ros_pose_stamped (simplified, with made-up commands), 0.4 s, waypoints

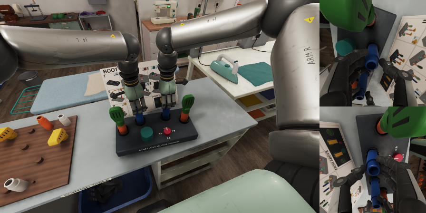R 545 -207 1025, -3 0 -100, -99 10 3, 32, tips 0 -24 145, 23 16 145, 0 26 146, -23 17 145. L 559 -62 1026, -2 -2 -100, 99 11 -2, 32, tips 0 24 145, 23 -18 145, 0 -26 146, -23 -18 145. Base. Camera 132 -28 1478, 64 -23 -73, -33 -94 0
right_pose: {position: {x: 0.5446, y: -0.2066, z: 1.0249}, orientation: {x: 0.671, y: -0.741, z: -0.010, w: 0.014}}
right_gripper: {position: 0.0325}
right_thumb: {thumb_x: 0.0000, thumb_y: -0.0239, thumb_z: 0.1445}
right_index: {index_x: 0.0230, index_y: 0.0163, index_z: 0.1452}
right_middle: {middle_x: 0.0000, middle_y: 0.0262, middle_z: 0.1464}
right_ring: {ring_x: -0.0230, ring_y: 0.0168, ring_z: 0.1453}
left_pose: {position: {x: 0.5591, y: -0.0617, z: 1.0257}, orientation: {x: -0.666, y: -0.746, z: 0.014, w: 0.002}}
left_gripper: {position: 0.0321}
left_thumb: {thumb_x: 0.0000, thumb_y: 0.0240, thumb_z: 0.1447}
left_index: {index_x: 0.0230, index_y: -0.0184, index_z: 0.1454}
left_middle: {middle_x: 0.0000, middle_y: -0.0259, middle_z: 0.1463}
left_ring: {ring_x: -0.0230, ring_y: -0.0180, ring_z: 0.1454}
base: {forward: 0.0000, left: 0.0000, turn_left: 0.000}

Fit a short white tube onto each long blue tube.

right_pose: {position: {x: 0.5487, y: -0.2090, z: 1.0787}, orientation: {x: 0.678, y: -0.735, z: -0.006, w: 0.011}}
right_gripper: {position: 0.0478}
right_thumb: {thumb_x: 0.0000, thumb_y: -0.0326, thumb_z: 0.1446}
right_index: {index_x: 0.0230, index_y: 0.0303, index_z: 0.1462}
right_middle: {middle_x: 0.0000, middle_y: 0.0312, middle_z: 0.1464}
right_ring: {ring_x: -0.0230, ring_y: 0.0298, ring_z: 0.1463}
left_pose: {position: {x: 0.5511, y: -0.0616, z: 1.0850}, orientation: {x: -0.666, y: -0.745, z: 0.013, w: 0.001}}
left_gripper: {position: 0.0476}
left_thumb: {thumb_x: 0.0000, thumb_y: 0.0330, thumb_z: 0.1447}
left_index: {index_x: 0.0230, index_y: -0.0304, index_z: 0.1464}
left_middle: {middle_x: 0.0000, middle_y: -0.0314, middle_z: 0.1463}
left_ring: {ring_x: -0.0230, ring_y: -0.0300, ring_z: 0.1464}
